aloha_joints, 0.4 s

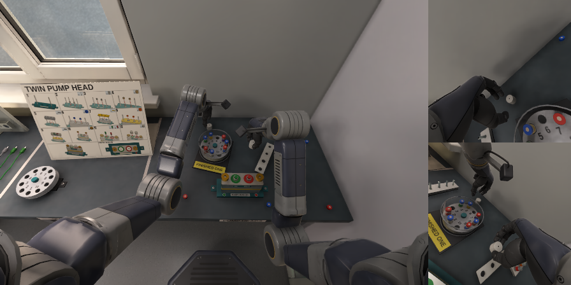R joints -13 24 7 109 -2 -96 -3, 502 -140 133, 0 1 -100, 99 13 1, 18, tips 15 30 124, 24 62 126, 6 63 125, -10 42 56, -22 41 51. L joints -19 50 4 55 -8 -69 7, 669 35 75, -2 1 -100, -99 15 2, 34, tips 15 -22 124, 24 -71 125, 7 -72 125, -10 -40 66, -22 -39 59. Torso joints 582. Base. Head 0 52. Camera 110 0 636, 61 0 -79, 0 -100 0
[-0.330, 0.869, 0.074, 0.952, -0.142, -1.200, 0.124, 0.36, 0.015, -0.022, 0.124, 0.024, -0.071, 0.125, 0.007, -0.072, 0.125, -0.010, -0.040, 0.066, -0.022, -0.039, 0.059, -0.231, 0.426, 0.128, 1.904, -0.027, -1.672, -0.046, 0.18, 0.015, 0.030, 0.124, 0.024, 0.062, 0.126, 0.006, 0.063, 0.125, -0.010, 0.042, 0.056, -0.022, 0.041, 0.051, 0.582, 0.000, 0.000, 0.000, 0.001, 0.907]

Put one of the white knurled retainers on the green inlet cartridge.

[-0.334, 0.932, 0.069, 0.768, -0.153, -1.070, 0.158, 0.36, 0.015, -0.022, 0.124, 0.024, -0.072, 0.125, 0.006, -0.072, 0.125, -0.010, -0.040, 0.066, -0.021, -0.039, 0.059, -0.231, 0.426, 0.128, 1.905, -0.026, -1.673, -0.046, 0.03, 0.016, 0.041, 0.121, 0.023, 0.055, 0.124, 0.006, 0.058, 0.123, -0.010, 0.043, 0.056, -0.021, 0.041, 0.051, 0.582, 0.000, 0.000, 0.000, 0.002, 0.907]
